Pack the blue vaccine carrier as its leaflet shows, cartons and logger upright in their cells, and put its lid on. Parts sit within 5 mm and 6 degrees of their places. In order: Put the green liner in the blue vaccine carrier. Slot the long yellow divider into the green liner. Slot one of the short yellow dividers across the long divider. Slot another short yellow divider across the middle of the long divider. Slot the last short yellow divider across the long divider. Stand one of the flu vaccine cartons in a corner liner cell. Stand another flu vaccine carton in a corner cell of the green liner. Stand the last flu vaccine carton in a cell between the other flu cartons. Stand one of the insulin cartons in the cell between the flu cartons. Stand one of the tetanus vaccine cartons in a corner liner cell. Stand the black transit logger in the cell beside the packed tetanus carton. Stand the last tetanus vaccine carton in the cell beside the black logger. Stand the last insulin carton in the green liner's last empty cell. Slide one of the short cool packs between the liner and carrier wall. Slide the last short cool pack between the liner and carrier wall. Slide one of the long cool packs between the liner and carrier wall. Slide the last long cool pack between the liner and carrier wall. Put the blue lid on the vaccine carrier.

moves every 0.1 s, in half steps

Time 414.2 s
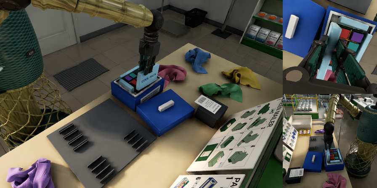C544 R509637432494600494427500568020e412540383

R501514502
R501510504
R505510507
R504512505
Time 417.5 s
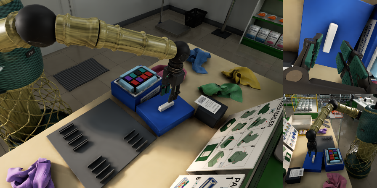C544 R537655408499600500441499580042e425565380

hold
hold
hold
R500516500
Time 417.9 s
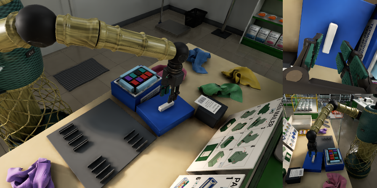C544 R537656408500600500441500580042e425565380

R499536498
R499552498
R499552498e507528491
R500546500
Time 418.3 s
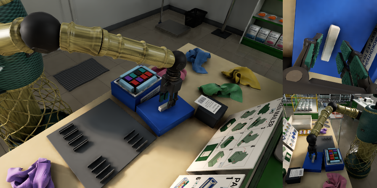C544 R537667408499600500441500581042e427569380

R500534500
R500520500
R498512501
R498506501
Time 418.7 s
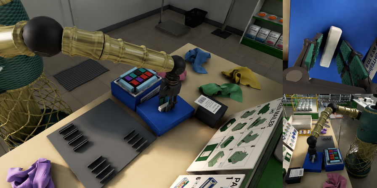C544 R537671407499600500441500580042e428572379

hold
hold
R500498500502500499470
hold
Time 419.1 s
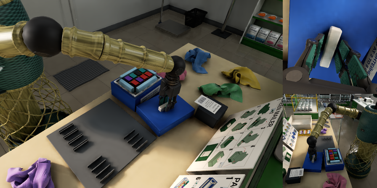C544 R537671407500600501441499580026e428572379

R500500500
hold
R501498502
R501486502
R500468500
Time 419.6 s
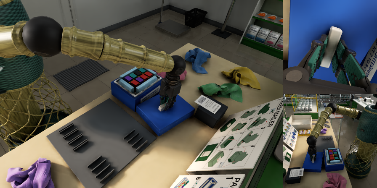C544 R537670408500600501441499580022e428572379

R498442501
R498420501
R500406500
R500404500e486464501
